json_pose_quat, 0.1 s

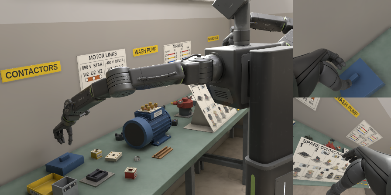R 384 -263 432, 0 0 -100, 100 0 0, 81, tips 13 -10 103, 18 89 104, 3 90 105, -11 90 102, -24 88 86. L 473 656 120, 0 -1 -100, -88 -48 0, 34, tips 12 -16 104, 20 -63 106, 5 -62 105, -9 -34 56, -18 -33 50. Base. Camera -792 933 599, 85 -48 -23, -50 -86 -7
{"right": {"position": [0.384, -0.263, 0.432], "rotation": [0.000, -0.707, -0.707, 0.001], "gripper": 0.081, "thumb": [0.013, -0.010, 0.103], "index": [0.018, 0.089, 0.104], "middle": [0.003, 0.090, 0.105], "ring": [-0.011, 0.090, 0.102], "little": [-0.024, 0.088, 0.086]}, "left": {"position": [0.473, 0.656, 0.120], "rotation": [0.004, 0.861, -0.509, 0.001], "gripper": 0.034, "thumb": [0.012, -0.016, 0.104], "index": [0.020, -0.063, 0.106], "middle": [0.005, -0.062, 0.105], "ring": [-0.009, -0.034, 0.056], "little": [-0.018, -0.033, 0.050]}, "base": [0.000, 0.000, 0.000]}

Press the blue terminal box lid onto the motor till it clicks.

{"right": {"rotation": [0.001, -0.707, -0.707, 0.001]}, "left": {"position": [0.472, 0.673, 0.101], "rotation": [0.000, 0.868, -0.497, 0.003], "index": [0.021, -0.063, 0.105], "middle": [0.005, -0.063, 0.105], "ring": [-0.009, -0.033, 0.055]}}
